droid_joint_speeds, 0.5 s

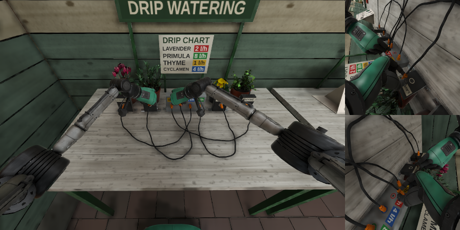R joints 64 23 -63 71 62 -50 -67, 654 -43 105, 64 -15 -75, -1 98 -20, 2, tips 15 34 124, 16 60 125, 7 44 66, -10 42 58, -21 41 53. L joints 50 24 -38 75 56 -61 -82, 654 121 106, 63 14 -76, 0 98 19, 2, tips 15 -35 124, 16 -60 125, 7 -45 66, -10 -42 59, -21 -41 53. Torso joints 318. Base. Head 0 40. Camera 109 0 539, 72 0 -69, -1 -100 0

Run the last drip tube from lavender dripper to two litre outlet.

[-0.01, -0.18, 0.00, -0.39, 0.05, 0.01, -0.03, 1.00, 0.000, 0.000, 0.000, 0.000, 0.000, 0.000, 0.000, 0.000, 0.000, 0.000, 0.000, 0.000, 0.000, 0.000, 0.000, -0.02, -0.08, -0.02, -0.25, -0.03, 0.15, -0.06, 1.00, 0.000, 0.000, 0.000, 0.000, 0.000, 0.000, 0.000, 0.000, 0.000, 0.000, 0.000, 0.000, 0.000, 0.000, 0.000, 0.000, 0.000, 0.000, 0.000, 0.00, 0.00]
